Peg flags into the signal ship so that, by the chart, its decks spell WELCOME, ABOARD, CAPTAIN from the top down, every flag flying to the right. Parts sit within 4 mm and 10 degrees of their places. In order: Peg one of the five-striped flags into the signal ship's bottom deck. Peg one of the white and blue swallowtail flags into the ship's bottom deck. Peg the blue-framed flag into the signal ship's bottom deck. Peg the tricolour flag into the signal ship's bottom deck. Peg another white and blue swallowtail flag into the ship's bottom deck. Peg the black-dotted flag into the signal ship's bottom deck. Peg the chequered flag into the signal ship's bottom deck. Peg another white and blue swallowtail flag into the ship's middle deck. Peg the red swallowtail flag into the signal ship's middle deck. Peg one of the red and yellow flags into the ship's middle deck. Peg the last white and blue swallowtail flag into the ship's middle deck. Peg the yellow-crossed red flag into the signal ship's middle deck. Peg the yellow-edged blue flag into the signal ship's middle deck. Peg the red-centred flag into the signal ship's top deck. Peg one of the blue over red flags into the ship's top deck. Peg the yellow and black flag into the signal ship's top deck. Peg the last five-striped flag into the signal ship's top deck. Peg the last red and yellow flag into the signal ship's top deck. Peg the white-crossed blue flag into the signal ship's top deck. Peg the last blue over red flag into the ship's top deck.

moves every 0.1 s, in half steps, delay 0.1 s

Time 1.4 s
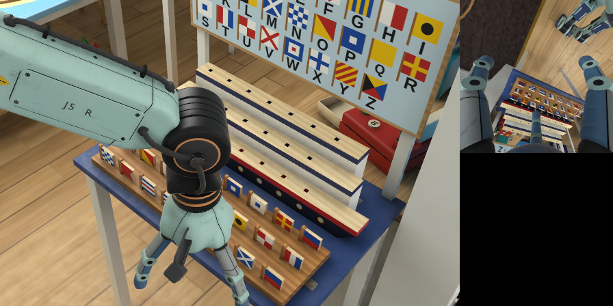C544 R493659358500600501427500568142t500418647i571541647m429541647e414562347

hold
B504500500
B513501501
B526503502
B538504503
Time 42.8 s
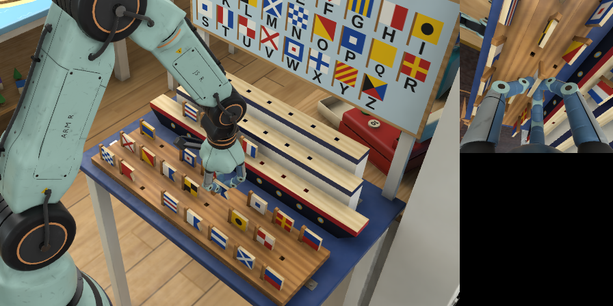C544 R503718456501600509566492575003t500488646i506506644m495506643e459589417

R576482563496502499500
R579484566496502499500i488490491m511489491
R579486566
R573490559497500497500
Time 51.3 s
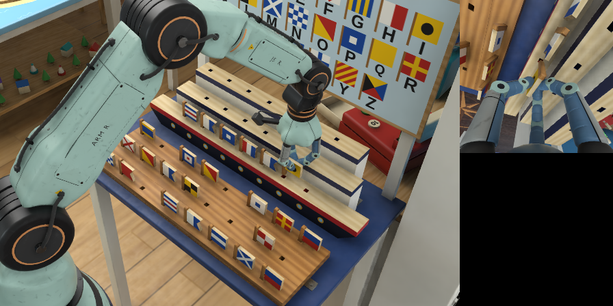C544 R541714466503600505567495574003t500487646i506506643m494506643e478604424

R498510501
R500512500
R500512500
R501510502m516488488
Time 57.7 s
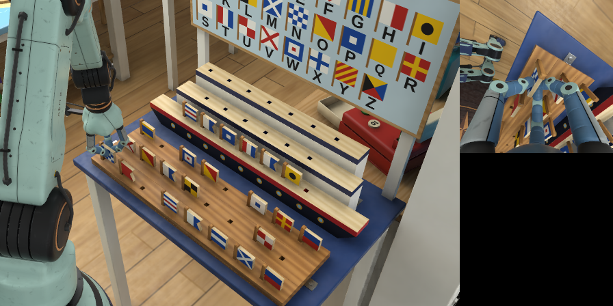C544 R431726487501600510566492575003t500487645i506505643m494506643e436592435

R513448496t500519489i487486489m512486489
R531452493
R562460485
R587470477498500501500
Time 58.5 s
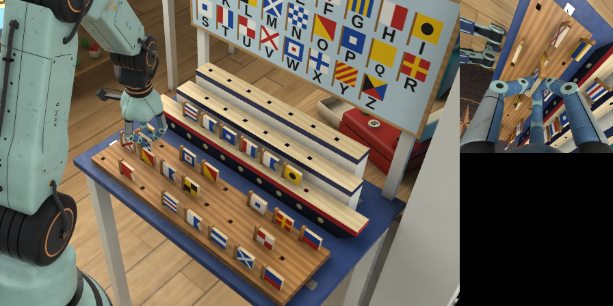C544 R458710480500600509566493575003t500487645i506505643m494505643e442584419

R607482474497502497500
R609484473i490485490m510485490
R609484473
R606484472498500499500
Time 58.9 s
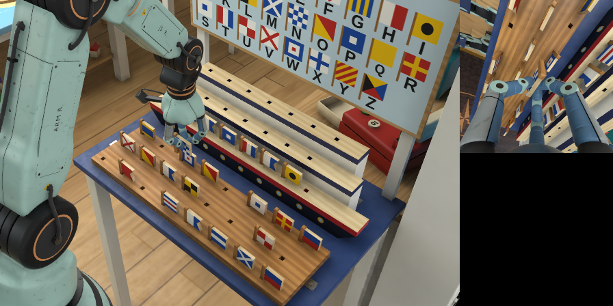C544 R481707474501600508567493574003t500487645i506505643m494505643e447584416

R604486472
R607486474497500497500i491485491m509485491
R607484474
R605486474
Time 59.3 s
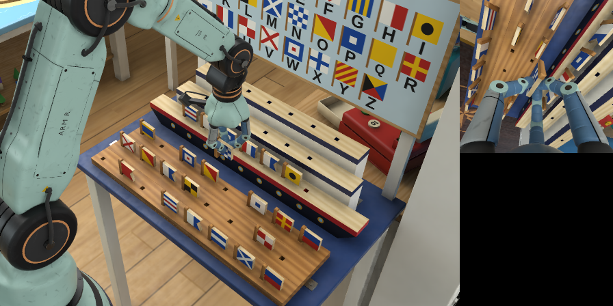C544 R505703468501600507566494575003t500487645i506505643m494505643e454587416

R605486474498502499500
R606488472
R604490472497502497500i492484491m508485491
R603492475
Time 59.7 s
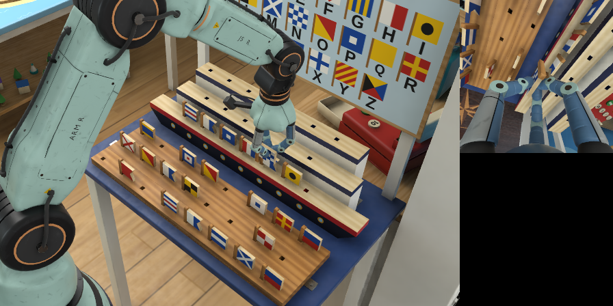C544 R528700462501600506567495574003t500487645i506505643m494505643e464592417

R601498475
R597506475t500521487i493484491m507485492
R571518480
R541530490
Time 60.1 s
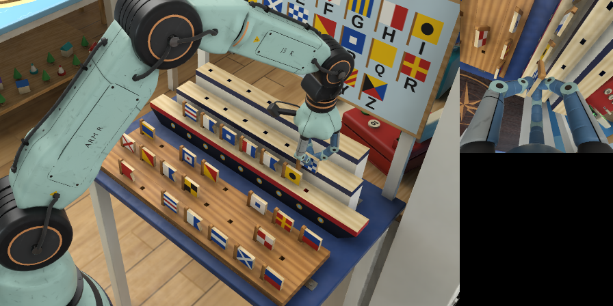C544 R550700456502600505567495574003t500487645i506504643m494505643e477600418

R520542496
R506550498499500498500i494484492m506484493
R500544500
R498532501
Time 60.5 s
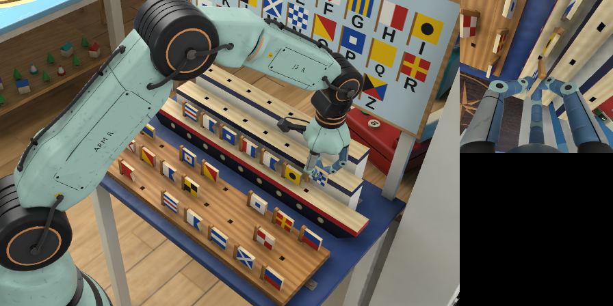C544 R554710455503600505567495574003t500486645i506504643m494504643e483606419

R498518501
R500510500
R500504500
hold
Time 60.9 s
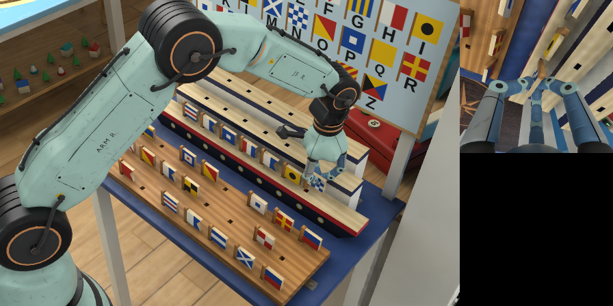C544 R553713456503600505567495574003t500486645i506504643m494504643e484607420

hold
R501500502499500498500t500522486m505484492
R503500503
R503502503498500499500
R502508501
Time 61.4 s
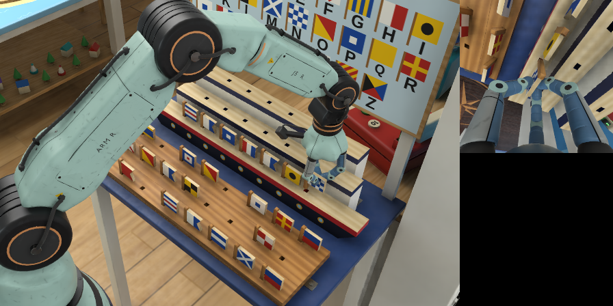C544 R554713456504600504567494574003t500486645i506504643m494504643e484607420

R502512499
R500512500499500498500
R500510500
R500510500
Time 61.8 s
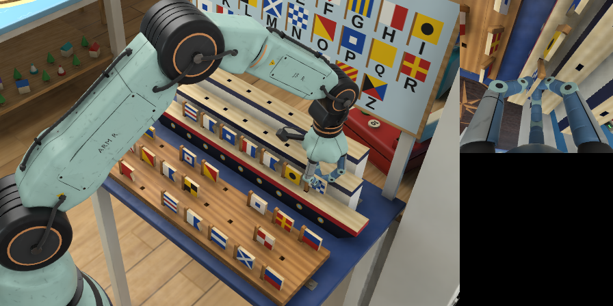C544 R554716456505600503567495574003t500486645i506504643m494504643e485608421

R500512500i495485493
R501512502
R501510502
R500510500
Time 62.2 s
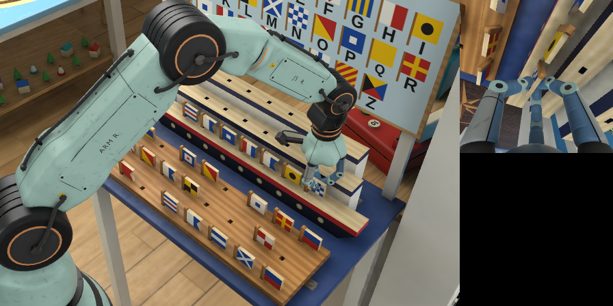C544 R554718456505600503567495574003t500486645i506504643m494504643e485609422

R500512500t500523485
hold
hold
R498504501t500520488i495488494m505487494
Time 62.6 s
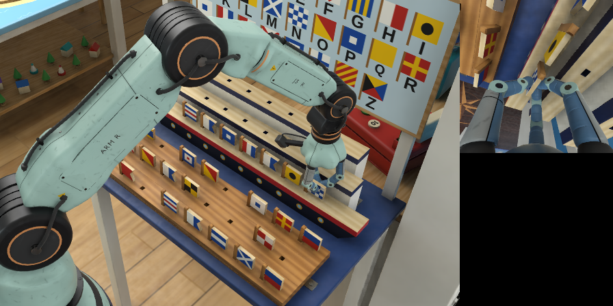C544 R554720456505600503567495574003t500486645i506504643m494504643e486610422

R498504499t500509496i498495498m502495498
R498502499t500499500i501500500m499500500
R498496499t500497500i503501500m498501500
R498484501t500496500i505502500m496502500
R500472500t500490500i512506501m487506501
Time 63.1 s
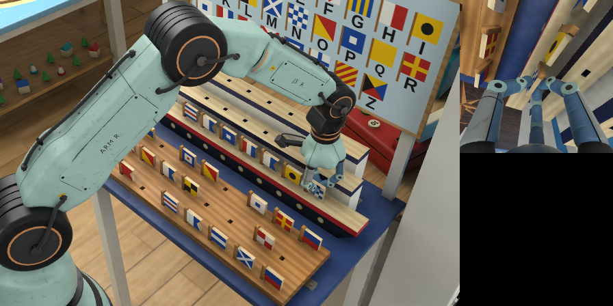C544 R554719456505600503567495574007t500484646i508506644m493506644e486610422

R499468498t500491501i513507502m486507502
R499470498t500495501i510505502m490505502
R489480497i505502502m495502502
R473490494i502501501
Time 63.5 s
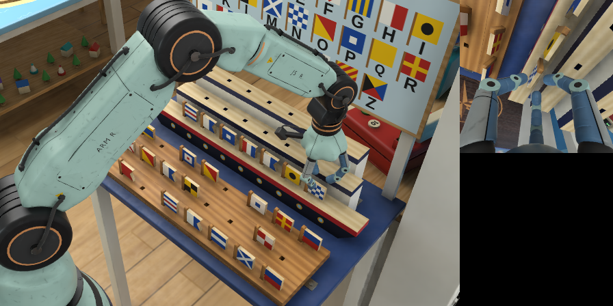C544 R554713456505600503567494574032t500475646i520512645m480512645e484607421

R446498487
R421504480502498501500
R409508478
R407510476503500503500
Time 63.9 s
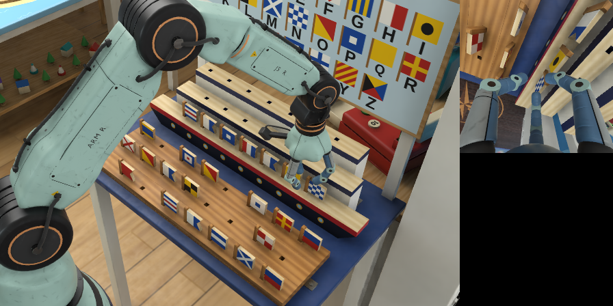C544 R543712453505600504567494574035t500475647i522512646m478512647e477600418

R408510478503500503500
R408512478503498503500
R407512476
R409512476503500503500
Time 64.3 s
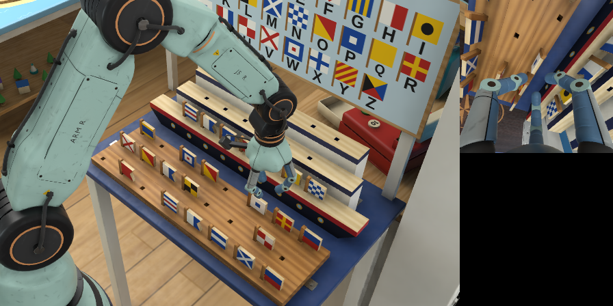C544 R519715447504600507566493575035t500475647i522513646m478512647e463590414

R407512476503500503500
R405512477
R409512478503500503500
R416514480
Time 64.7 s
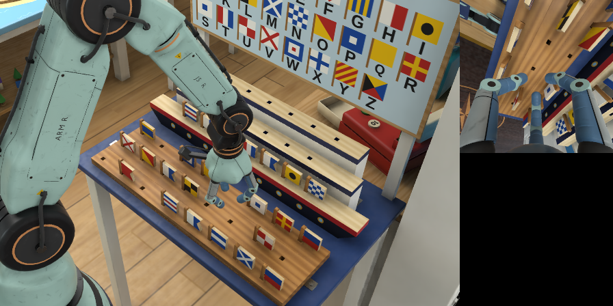C544 R501718443503600508566492575035t500475647i522513646m478512647e456585411

R438514483
R462512491501498502500
R482510497
R494510500501500502500
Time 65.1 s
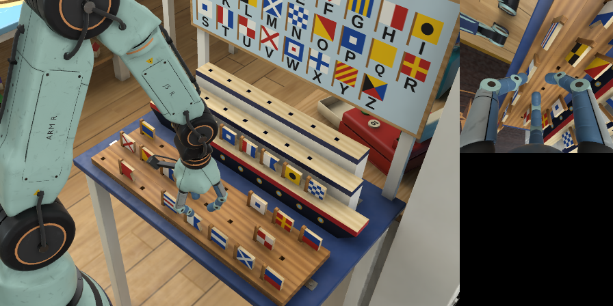C544 R487721439502600510566491575035t500475647i522513646m478512647e451583409

R500510500
R502508499
hold
R500502500
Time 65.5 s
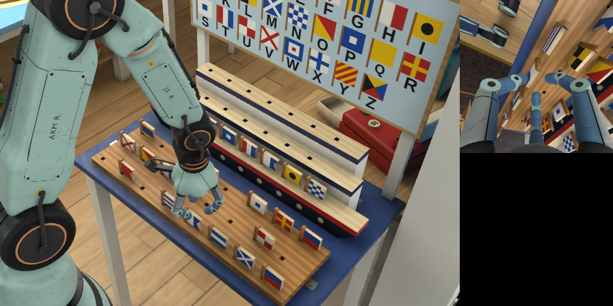C544 R487723439501600510566492575035t500475647i522513646m478512647e452584410

hold
hold
R500512500t500506500i496497500m505497500
R500526500t500512500i490494500m511494500
R500528500t500512500m511494500
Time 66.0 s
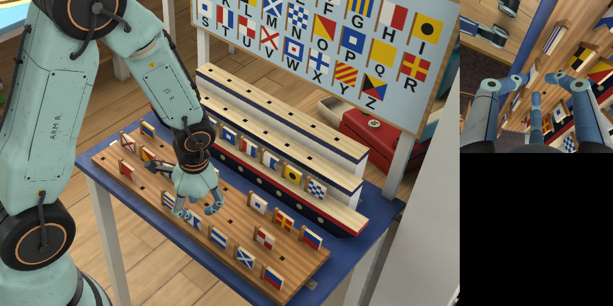C544 R487724439501600510566492575032t500476647i521512646m479512647e453585411

R500520500t500502499i498499499m503498499
R500514500t500508496i490494495m511494494
R501510502t500516491i481489488m519489487
Rt500520489i476486484m524486483
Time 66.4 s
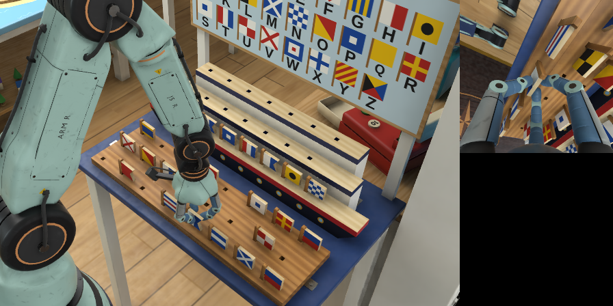C544 R487729439501600510566492575012t500485646i513507645m489507645e457587414

Ri482488486m518487486
Ri484488487m516487487
R500498500i485488488
R500490500
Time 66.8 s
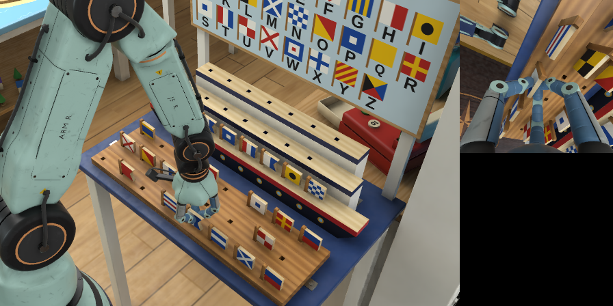C544 R487729439501600510566492575003t500487645i506506643m495506643e458587414

R502478499
R502464499
R501454502t500519489m514487488
R502450512i483489487
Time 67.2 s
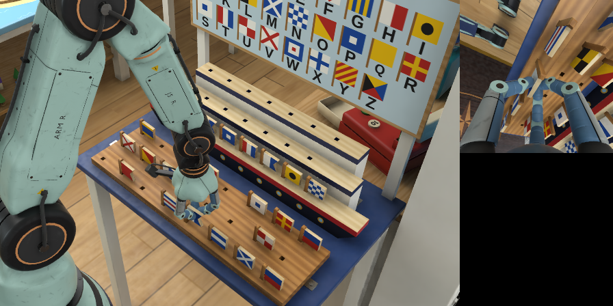C544 R487725439501600510566492575003t500487645i506505643m495506643e454585411

R503450530
R504452560498500501500
R507456586
R508462600498500499500
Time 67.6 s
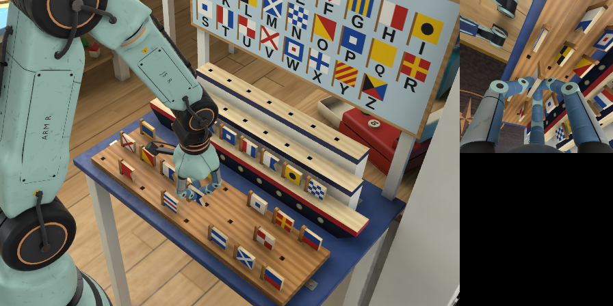C544 R487714446501600510566492575003t500487645i506505643m495506643e447582407

R508470602
R507476605498500501500
R507480605498502501500m514486488
R507484605
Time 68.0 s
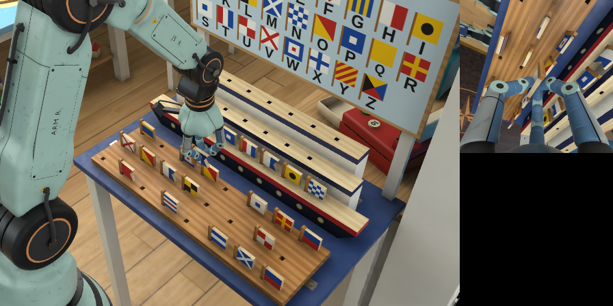C544 R489706471502600507566494575003t500487645i506505643m495505643e450586417

R508486602500500500500
R508486602
R508488602499500498500
R507492605
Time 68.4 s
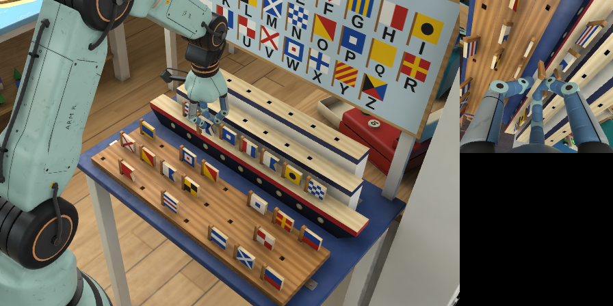C544 R491702494502600505567495574003t500487645i506505643m495505643e454593430

R506494603500500500500
R508498600500502500500t500520488m513486488
R508500594
R505502570500500500500
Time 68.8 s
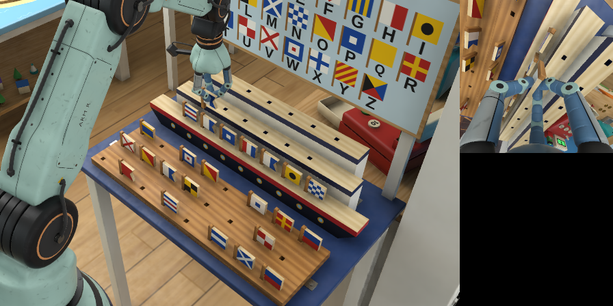C544 R492701514502600504567496574003t500487645i506505643m495505643e457602441

R502502541
R501500518
hold
R500502500
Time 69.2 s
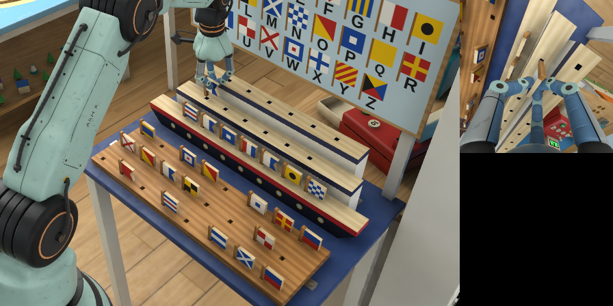C544 R493701525502600504567496574003t500487645i506505643m495505643e458610448

Rm512485489
hold
Rt500519489m517488486
hold
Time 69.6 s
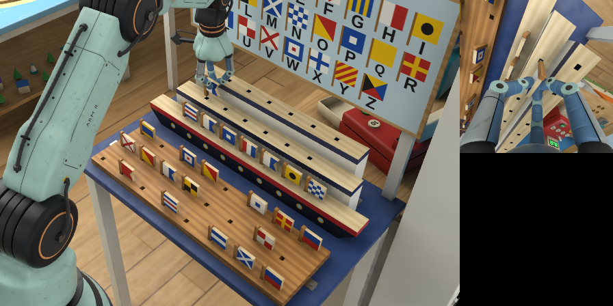C544 R493702525502600504567496574003t500487645i506505643m495505643e458610448

hold
R500504500
R501508502499498498500
R501510502
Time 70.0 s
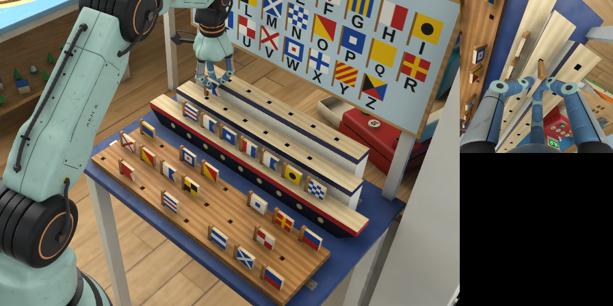C544 R493702525502600504567496574003t500487645i506505643m495505643e458610448

R500510500500498500500
R500512500
R500512500
R500512500
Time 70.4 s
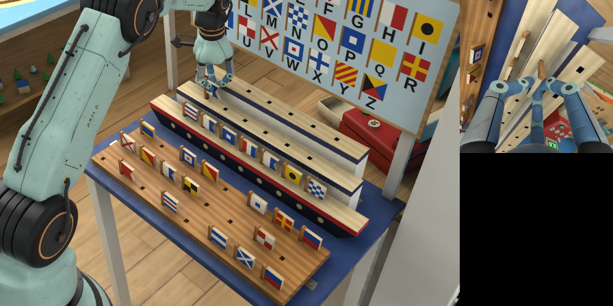C544 R493704525502600504566495575003t500487645i506505643m495505643e458611449

R501510502
R502510501
R502510499
R500512500
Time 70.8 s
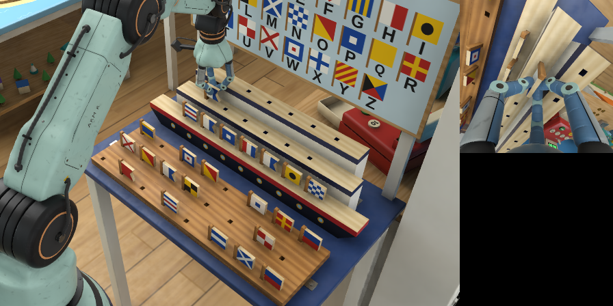C544 R493707525502600504566495575003t500487645i506505643m495505643e459612449

R500510500
hold
Rt500519490
hold
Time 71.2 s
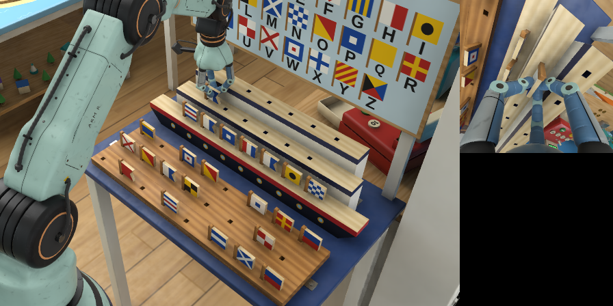C544 R493708525502600504566495575003t500487645i506505643m495505643e459612450

hold
R498504501t500510495i491494494m509493494
Rt500500499i500499500m500499500
R498502501t500498500i502501500m498501500
R498496501t500496500i503502500m497502500
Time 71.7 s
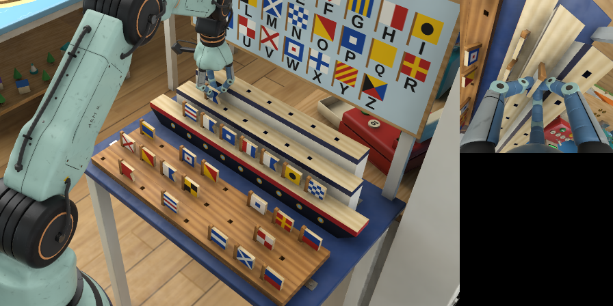C544 R493708525502600504566495575006t500486645i507506643m494506643e459612450

R498484499t500490500i510505501m490505501
R498470499t500489500i514506502m486506502
R500466500t500494501i512505503m488505503
R500468500t500498501i507502502m493502502
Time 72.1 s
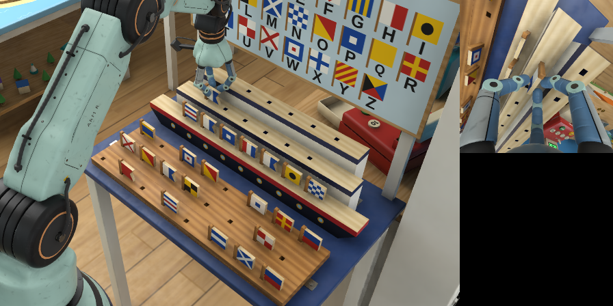C544 R493704525502600504566495575028t500475646i517511644m483511645e458610448

R491482492
R479496479i501500501
R460508460
R445514444502500501500
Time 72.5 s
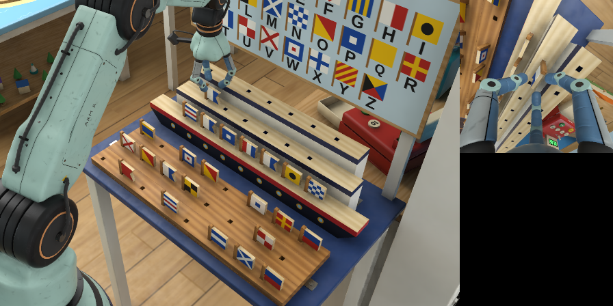C544 R491701523502600504566495575034t500475646i522513646m479512646e457607446

R436518434
R433522431502500501500
R433526431
R433526431501500502500
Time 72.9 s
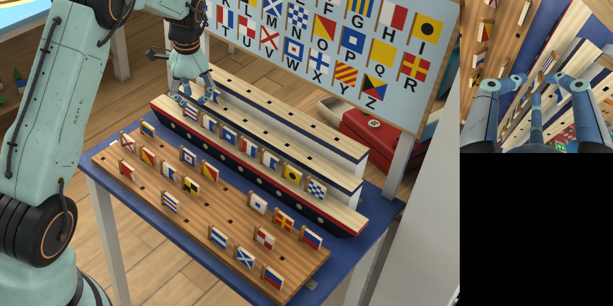C544 R477705509502600506566494575034t500475646i522513647m479512646e450596437

R433524433502500501500
R433524433
R433526431501500502500
R433528433501500502500
